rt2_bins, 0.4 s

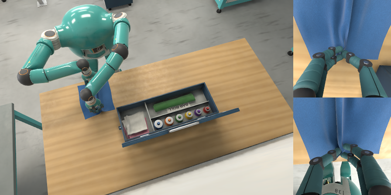R 371 -70 27, 0 -3 -100, 0 -100 3, 1, tips 0 -11 145, 12 10 148, -12 2 146. L 568 -79 25, 0 -2 -100, 1 100 -2, 0, tips 0 7 146, 12 -6 147, -12 -3 146. Base. Camera 1056 133 1180, -38 10 -92, 29 96 -2

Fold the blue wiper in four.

0 128 128 141 128 128 128 255 128 128 128 128 128 128 128 128 128 128 128 141 128 128 128 255 128 128 128 128 128 128 128 128 128 128 128 128
